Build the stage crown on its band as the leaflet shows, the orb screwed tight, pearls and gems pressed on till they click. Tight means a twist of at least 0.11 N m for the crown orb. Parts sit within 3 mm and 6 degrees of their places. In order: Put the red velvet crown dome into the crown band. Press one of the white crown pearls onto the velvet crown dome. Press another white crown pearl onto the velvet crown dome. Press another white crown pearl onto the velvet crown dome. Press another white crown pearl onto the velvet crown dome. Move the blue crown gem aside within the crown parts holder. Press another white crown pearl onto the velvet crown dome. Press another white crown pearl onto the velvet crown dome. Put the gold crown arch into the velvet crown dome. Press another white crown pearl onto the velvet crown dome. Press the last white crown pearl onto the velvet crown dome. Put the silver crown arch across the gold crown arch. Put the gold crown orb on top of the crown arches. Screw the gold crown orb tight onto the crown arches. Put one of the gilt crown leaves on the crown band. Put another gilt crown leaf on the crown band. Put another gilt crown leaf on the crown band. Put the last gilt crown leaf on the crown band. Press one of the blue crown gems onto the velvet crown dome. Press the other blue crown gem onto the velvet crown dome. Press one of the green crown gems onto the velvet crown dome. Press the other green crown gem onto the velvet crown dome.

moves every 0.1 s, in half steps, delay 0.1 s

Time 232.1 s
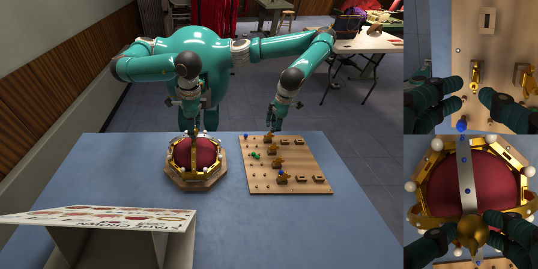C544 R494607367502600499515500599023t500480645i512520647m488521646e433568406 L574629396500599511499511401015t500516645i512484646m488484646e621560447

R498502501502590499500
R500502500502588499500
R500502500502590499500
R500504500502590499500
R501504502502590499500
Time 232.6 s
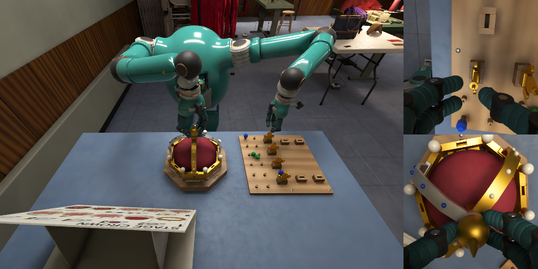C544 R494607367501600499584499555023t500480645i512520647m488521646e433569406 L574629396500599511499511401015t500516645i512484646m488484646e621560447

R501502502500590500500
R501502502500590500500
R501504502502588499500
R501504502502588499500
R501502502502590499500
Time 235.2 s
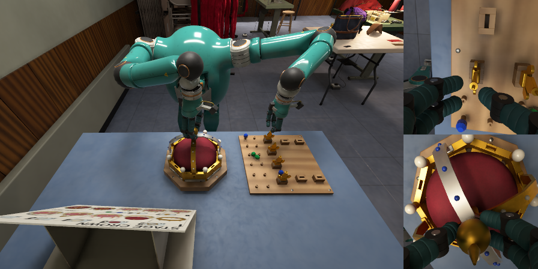C544 R495608368501600499459499409021t500481645i512517646m488521646e434574406 L574629396500599511499511401015t500516645i512484646m488484646e621560447

R499504498502518499500
R499504498502514499500
R498506501500510500500
R500500500500500500500m500490497
hold
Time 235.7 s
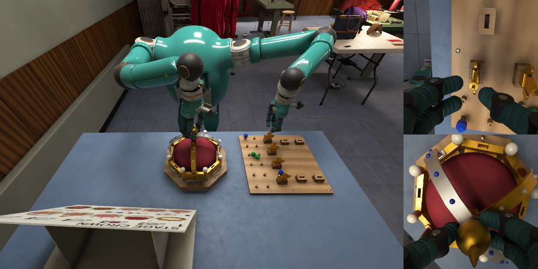C544 R495609368501600499448499415020t500482645i512516646m488521646e434575406 L574629396500599511499511401015t500516645i512484646m488484646e621560447

hold
hold
hold
Rt500508498i500497499m500492498 L500514500
Rt500503499i500499500m500496499 L500528500
Rt500499500i500501500m500501500 L500534500
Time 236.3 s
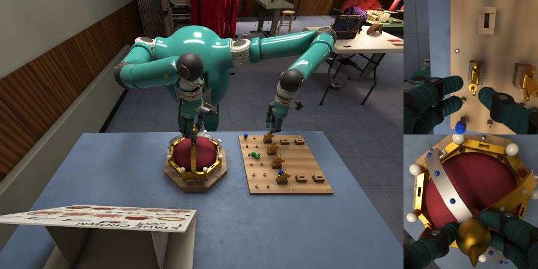C544 R495609368501600499449500414020t500481645i512516646m488521646e434574406 L574631396500599511499511401015t500516645i512484646m488484646e621560447

Rt500498500i500502500m500502500 L500534500
Rt500497500i500503500m500504500 L500530500
Rt500497500i500504500m500504500 L500522500t500497500i500504500m500504500
L500512500t500496500
Rm500499500 Li500505500m500505500
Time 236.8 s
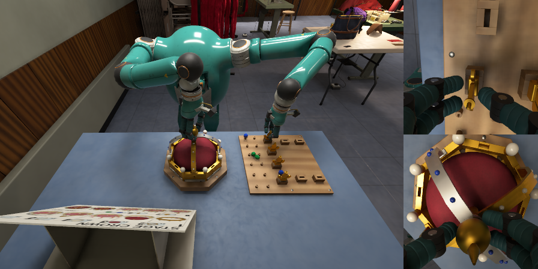C544 R495609368501600499449500414028t500478645i512520646m488524646e434574406 L574639396500599511499511401013t500515645i512486646m488485646e621562445

Rt500498500i500503500m500499500 Lt500496500i500505500m500505500
Rt500498500i500503500m500499500 Lt500496500i500505500m500505500
Rt500498500m500501500 Lt500496500i500505500m500505500
Rt500498500 Lt500496500i500505500m500505500
Lt500499500i500501500m500501500
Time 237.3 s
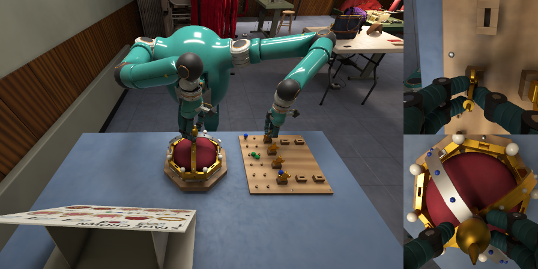C544 R495609368501600499449500414032t500475645i512524646m488524646e434574406 L574639396500599511499511401001t500510646i512492647m488492647e621562445

Ri500501500 Lt500496498i500503498m500503498
Lt500492496i500506497m500506497
R500498500 Lt500490495i500508496m500508496
R500484500e499482503
R498468501t500497500i500503500m500503500e499462503 Lt500490496i500508497m500508497
R496458502e498452505
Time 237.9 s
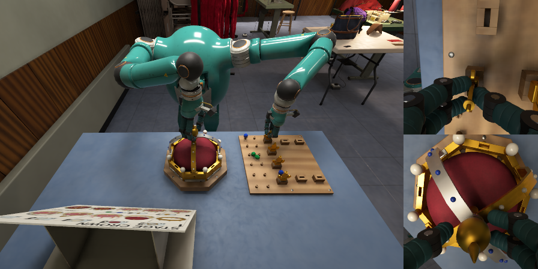C544 R495607368501600499449500414034t500474645i512525646m488525646e434573406 L574639396500599511499511401000t500509645i512493646m488492646e621562445

R487460501500498500500e489458505
R469468505e466456507
R447488509e438464509
R423492514500498500500e414466514
R401510520e394484519
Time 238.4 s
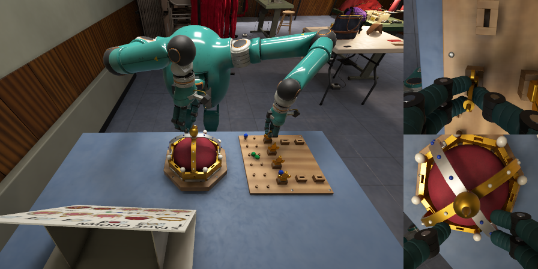C544 R488598369501600499450499413040t500471645i512528646m488528646e427561408 L574639396500599510499510401000t500509645i512493647m488492647e621561446

R392508524502498499500e390490525
R388512524502496499500e393502530
R388514524e396508538
R387514522501496502500
R387514522
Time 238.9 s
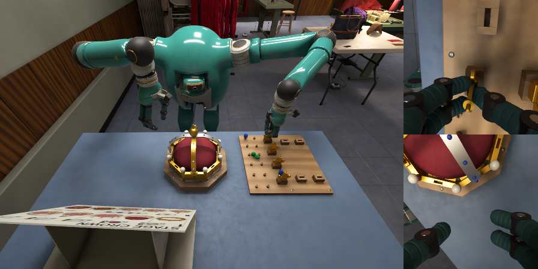C544 R459602375502600499452500412040t500471645i512528646m488528646e398559416 L574639396500599511499511401000t500509645i512493647m488492647e621562445

R386514525503498501500
R388514524503498501500
R389514523501496502500
R401516520
R414518518
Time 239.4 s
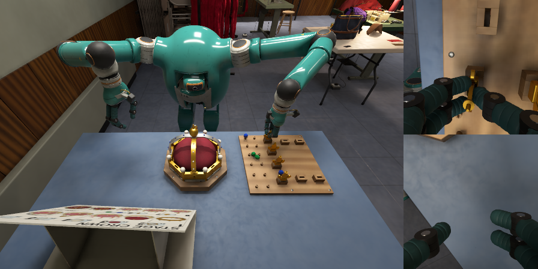C544 R428606382501600500455500411040t500471645i512528646m488528646e374563431 L574639396500599511499511401000t500509645i512493647m488492647e621562445

R433518513503498501500e467500542
R451518509
R471516505
R486514502
R495510503
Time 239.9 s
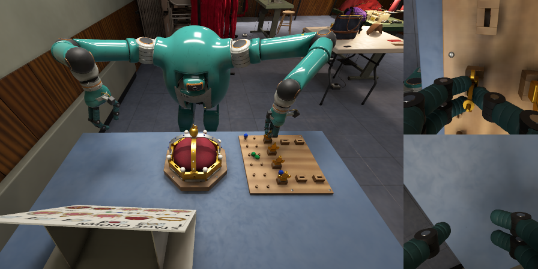C544 R412610386501600501456501410040t500471645i512528646m488528646e365564442 L574639396500599511499511401000t500509645i512493647m488492647e621562445

R498504501
hold
hold
L500484500
L500464500
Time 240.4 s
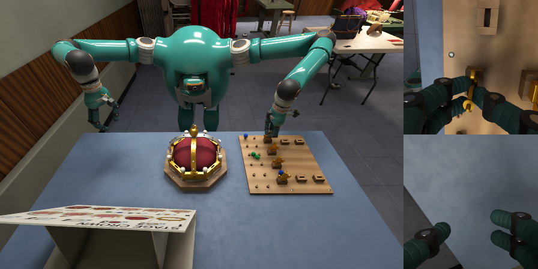C544 R411612386500600501456501410040t500471645i512528646m488528646e365565443 L574639396500599511499511401000t500509645i512493647m488492647e621562445

L496444497
L489430494500502500500
L474424488500506500500
L457426478500510500500
L437438470500514500500
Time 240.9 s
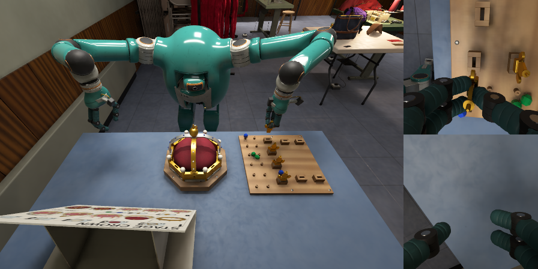C544 R411612386500600501456501410040t500471645i512528646m488528646e365565442 L570621394500599510496510401000t500509645i512493647m488492647e620560445

L423450463500518500500e458492425
L410460458500520500500
L401466454500522500500
L396472452500524500500
L395474450498524501500
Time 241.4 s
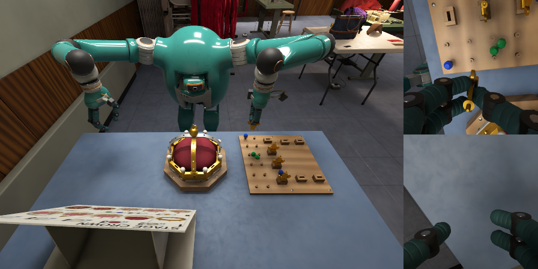C544 R411612386500600501456501410040t500471645i512528646m488528646e365565442 L547609383503599510478510403000t500509645i512493647m488492647e607558425

L395474450498524501500
L395472450500524500500e401484434
L395472450500524500500
L396474452498524501500
L396476452498524501500
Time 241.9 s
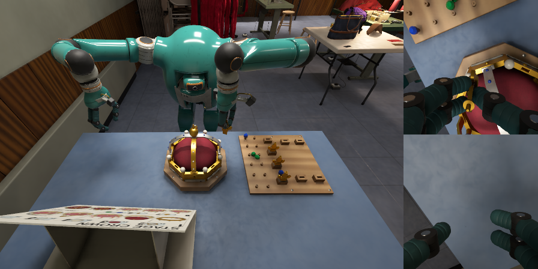C544 R411612386500600501456501410040t500471645i512528646m488528646e365564443 L518602370505599509457511410000t500509645i512493647m488492647e581555405

L396472452499524503500e379476473
L396474452500524500500e372476485
L399478454500524500500e369490493
L410494458498522501500e376500499
L422512461498518501500
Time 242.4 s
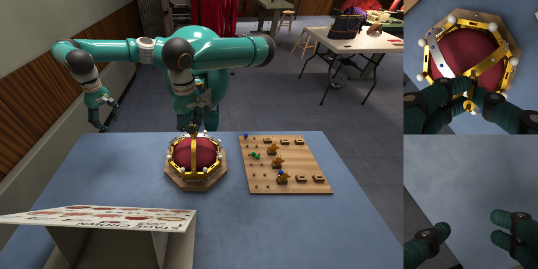C544 R411612386500600501456501410040t500471645i512528646m488528646e365565442 L490595357507599509438511423000t500509645i512493647m488492647e547552398

L439532469498514501500
L454550477498510501500
L470566483498506501500
L482574489500504500500
L493570494
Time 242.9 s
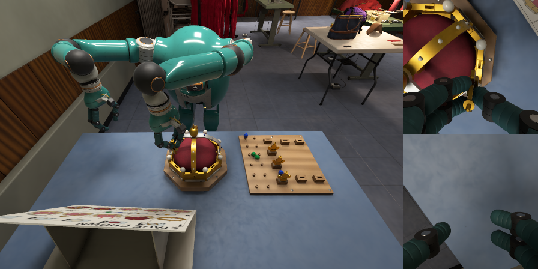C544 R411612386500600501456501410040t500471645i512528646m488528646e365565442 L476607351508599508430511430000t500509645i512493647m488492647e524559399

L499560498
L500544500498500501500
L500530500
L500516500
hold
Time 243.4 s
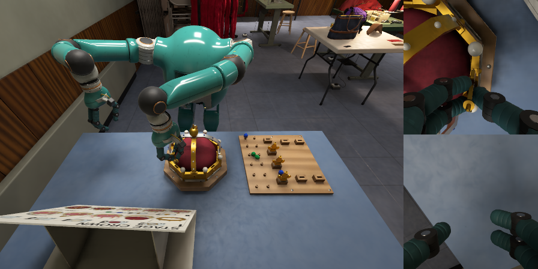C544 R411612386500600501456501410040t500471645i512528646m488528646e365565442 L476620350508599507429511430000t500509645i512493647m488492647e526566397

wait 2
L500504500499500498500
L500508500499498498500
L501512502499498498500
L501512502499498498500
L502510499
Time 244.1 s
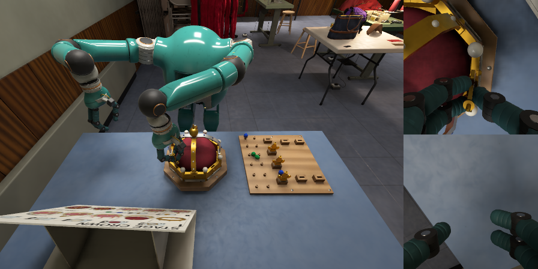C544 R411612386500600501456501410040t500471645i512528646m488528646e365565442 L476622350509599507430511429000t500509645i512493647m488492647e526567397

L500508500
L500508500
L500510500
L500510500
L500508500
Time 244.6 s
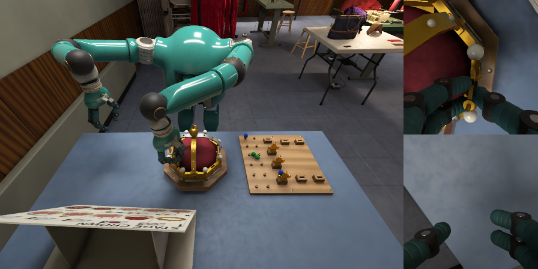C544 R411612386500600501456501410040t500471645i512528646m488528646e365565442 L476624350509599507431511429000t500509645i512493647m488492647e526568397

L500508500
L500510500
L500510500
L500508500
L500508500
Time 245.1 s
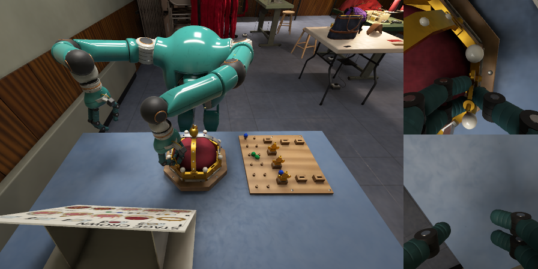C544 R411612386500600501456501410040t500471645i512528646m488528646e365565442 L476627350509599507430511429000t500509645i512493647m488492647e527570396

hold
L500500500
hold
hold
hold
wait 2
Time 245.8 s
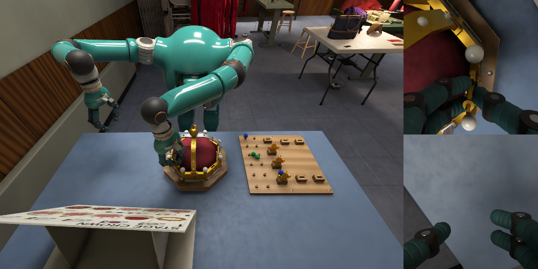C544 R411612386500600501456501410040t500471645i512528646m488528646e365565442 L476627350509599507430511429000t500509645i512493647m488492647e527570396

Lt500492496m500507497
Lt500496499i500503499m500503499
Lt500501500i500499500m500499500
Lt500502500i500498500m500498500
Lt500503500i500497500m500497500
Lt500504500i500496500m500496500
Lt500505500i500494500m500495500
hold
Li500497500
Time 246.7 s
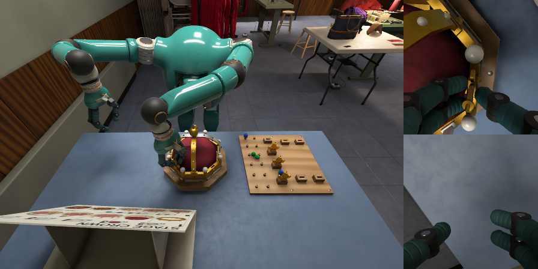C544 R411612386500600501456501410040t500471645i512528646m488528646e365565442 L476628350509599507430511429008t500513645i512488647m488488647e527570396

hold
hold
L500488500
L500470500t500501500i500499500m500499500
L500446500
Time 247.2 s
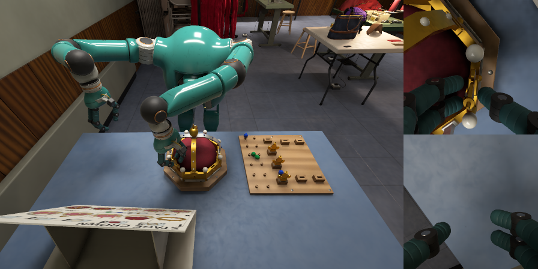C544 R411612386500600501456501410040t500471645i512528646m488528646e365565442 L476626350509599507430511429013t500516645i512485647m488485647e526569397

L503428501
L512420503500498500500t500501500m500499500
L523420507500494500500
L539434513500490500500
L556454516500488500500
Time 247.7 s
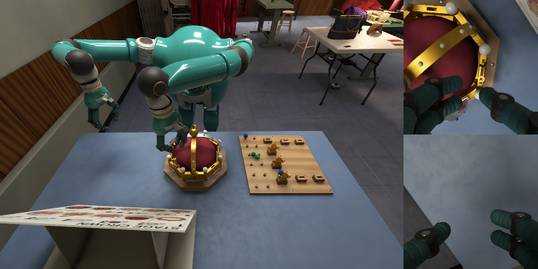C544 R411612386500600501456501410040t500471645i512528646m488528646e365565442 L479606351508599507433511427016t500517645i512484647m488484647e528560398

L574478521500484500500
L589500525500480500500
L601518528500478500500
L609526531501476502500
L610530532501474502500
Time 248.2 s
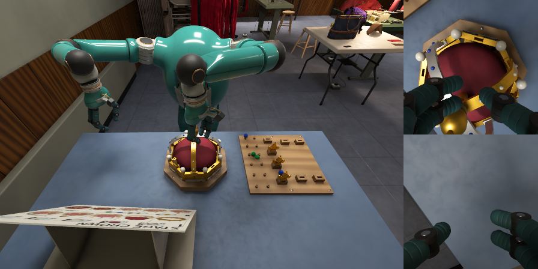C544 R411612386500600501456501410040t500471645i512528646m488528646e365565443 L503604358507600507446509416016t500517645i512484647m488484647e555555397

L613532533502474499500
L613532533502476499500e609504544
L613532533503476501500
L610532532501474502500
L610534532500474500500
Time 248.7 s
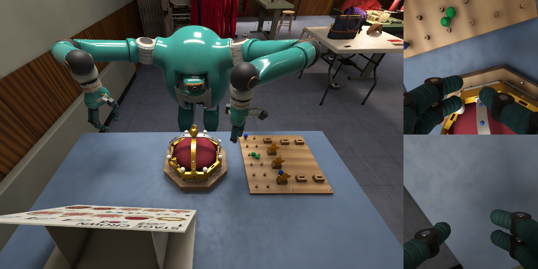C544 R411612386500600501456501410040t500471645i512528646m488528646e365565443 L533613367503600509468509406016t500517645i512484647m488484647e587558407

L612532532502476499500
L612532532502476499500
L603532531502476499500
L592530527502480499500
L575528523502484499500
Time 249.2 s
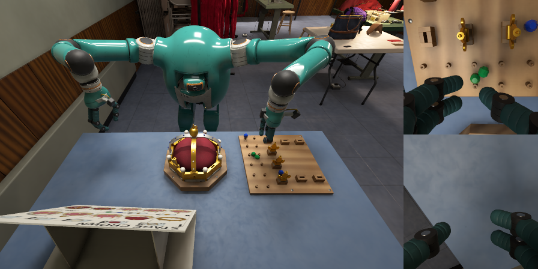C544 R411612386500600501456501410040t500471645i512528646m488528646e365565443 L563622375501600510491510401016t500517645i512484647m488484647e609561425

L556528516500488500500
L536524510500492500500
L518520505
L508514503502498499500
hold
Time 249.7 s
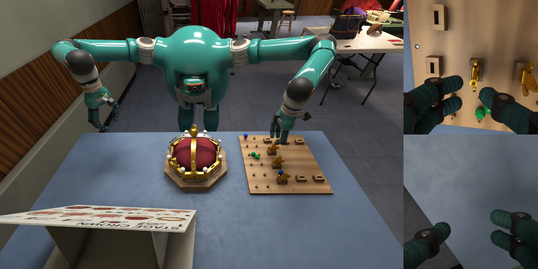C544 R411612386500600501456501410040t500471645i512528646m488528646e365565443 L574629378500599511499511401016t500517645i512484647m488484647e615562434

hold
L499512498
L501526497498500501500
L502536499
L500534500e498502496
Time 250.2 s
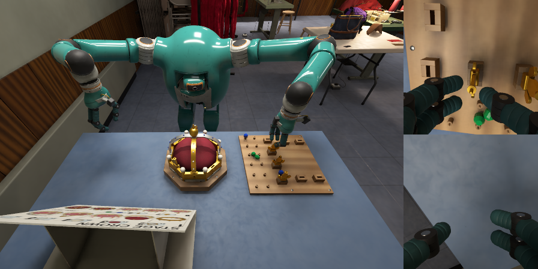C544 R411612386500600501456501410040t500471645i512528646m488528646e365565442 L574633378500599510499510401016t500517645i512484647m488484647e615563434

L500530500e497502495
L500522500e498502496
L500512500
hold
hold
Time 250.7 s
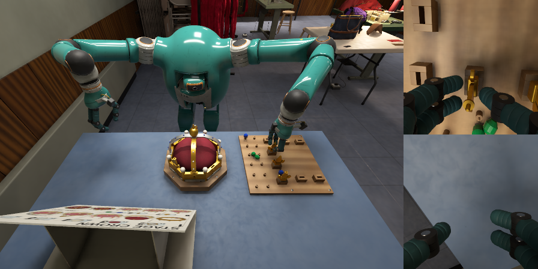C544 R411612386500600501456501410040t500471645i512528646m488528646e365565442 L574639378500599510499510401016t500517645i512484647m488484647e615564433

Lt500495500i500506500m500506500
hold
hold
Lt500495500i500506500m500506500
Lt500495500i500506500m500506500
Li500506500m500506500
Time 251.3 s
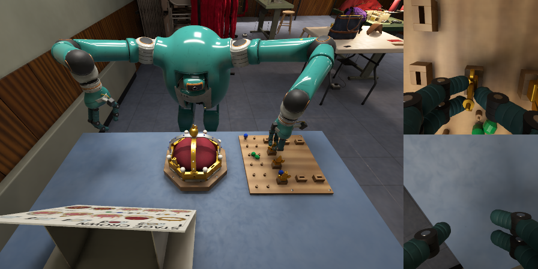C544 R411612386500600501456501410040t500471645i512528646m488528646e365565442 L574639378500599510499510401003t500511645i512491647m488491647e615564433

Lt500499499i500502499m500502499
Lt500495497i500505497m500504497
Lt500490495i500507496m500507496
Lt500489495i500508496m500508496
hold
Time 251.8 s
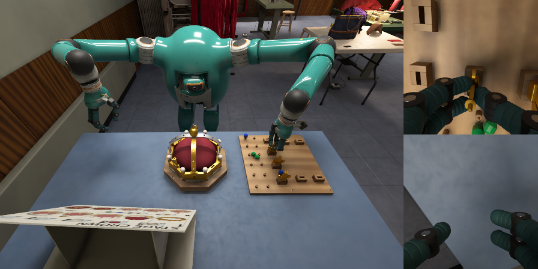C544 R411612386500600501456501410040t500471645i512528646m488528646e365565442 L574639378500599510499510401000t500510645i512493647m488493646e615564433

hold
L500482500
L497464499
L487458495500496500500
L473462489500490500500
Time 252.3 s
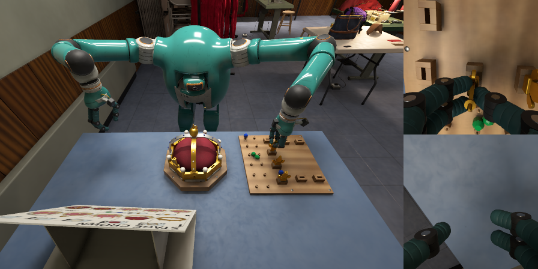C544 R411612386500600501456501410040t500471645i512528646m488528646e365565442 L574634378500599510500510401000t500510645i512494646m488493646e615563434

L446466474499480498500
L421470464499472498500
L403472457500468500500
L394474452500464500500e433492428
L391476452500462500500
